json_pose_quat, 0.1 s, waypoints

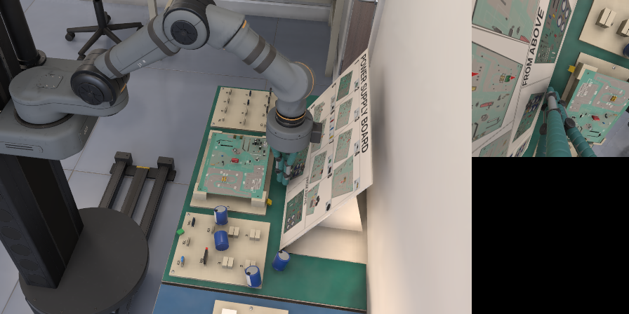R 648 -36 825, 0 0 -100, -50 -86 0, 2. Base. Camera 655 -861 1775, -10 67 -73, 99 15 0
{"arm": {"position": [0.648, -0.036, 0.825], "rotation": [0.001, -0.965, 0.261, -0.002], "gripper": 0.002}, "base": [0.000, 0.000, 0.000]}

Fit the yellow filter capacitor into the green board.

{"arm": {"position": [0.645, -0.036, 0.830], "rotation": [0.000, -0.963, 0.268, 0.002], "gripper": 0.000}}
